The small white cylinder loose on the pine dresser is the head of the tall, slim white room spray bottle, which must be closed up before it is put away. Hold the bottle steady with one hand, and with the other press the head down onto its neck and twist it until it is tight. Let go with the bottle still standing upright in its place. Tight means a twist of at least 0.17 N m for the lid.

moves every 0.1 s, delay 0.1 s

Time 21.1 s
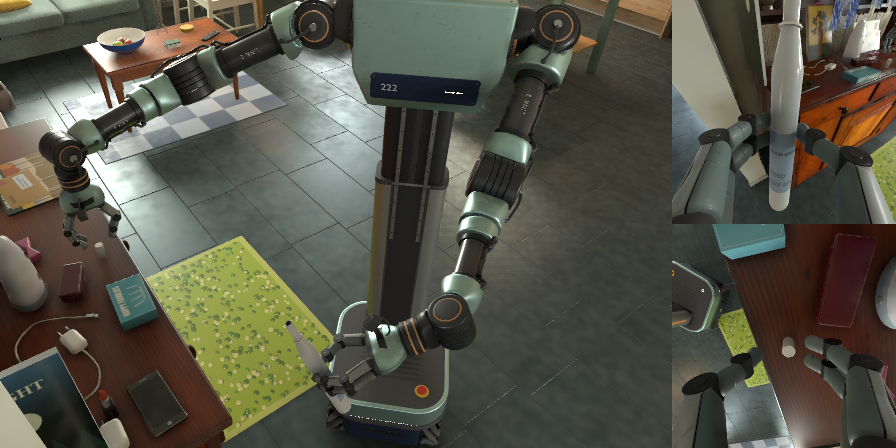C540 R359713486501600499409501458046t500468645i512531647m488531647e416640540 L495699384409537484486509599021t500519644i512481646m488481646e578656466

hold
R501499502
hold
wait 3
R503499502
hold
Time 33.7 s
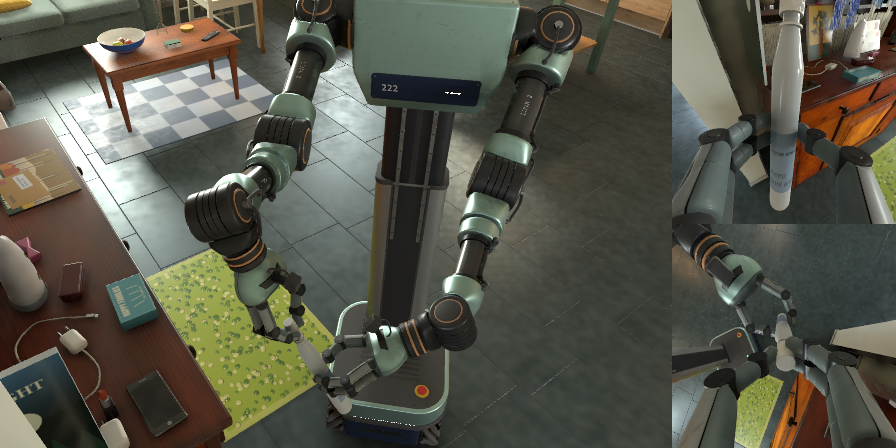C540 R483671386538592493448515416007t500486645i512509647m488511646e475636467 L496699384409537484486509599021t500519645i512482646m488482646e578657466

R500500503512529497500i500483492
R500501503513534497500
R500501502514535497500
R500501502515536497500t500520490i500483492m500485493
R500500503515536497500t500523488i500481491m500483492
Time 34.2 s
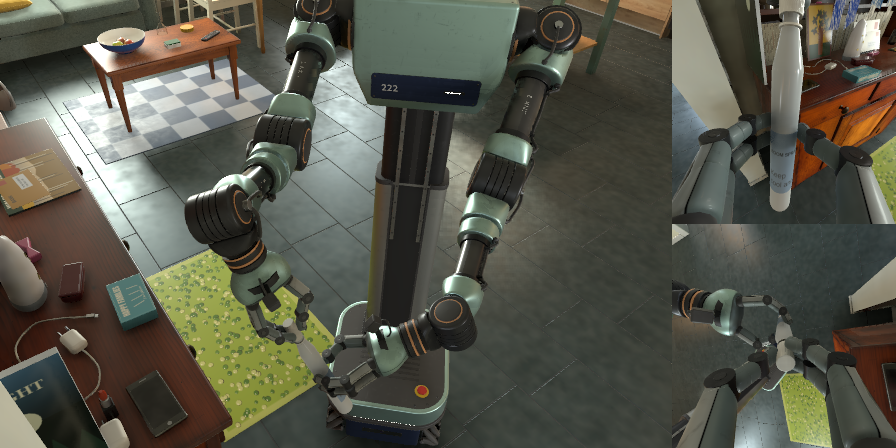C540 R483671385537592493412533467006t500486645i512509647m488510646e475635467 L496699384409537484486509599021t500519645i512482646m488482646e578657466

R500500503514536497500t500526486i500478489m500480490
R500501503514537496500t500527485i500477488
R500501503514536496500
R499501503515535497500
R500500503515536497500
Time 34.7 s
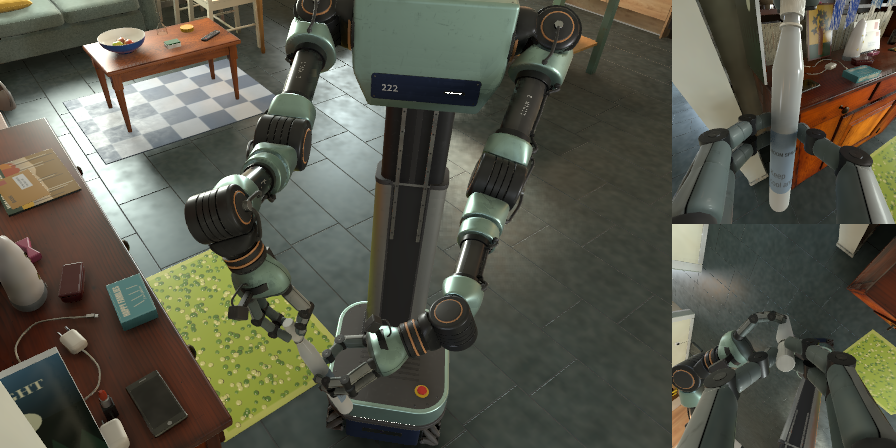C540 R483671385537592493415537538005t500487645i512509646m488510646e475635467 L496699384409537484486509599021t500519645i512482646m488482646e578657466

R500500503514536496500
R500501503514536496500
R499501503515536497500
R500501503515537497500
R500500503514537496500
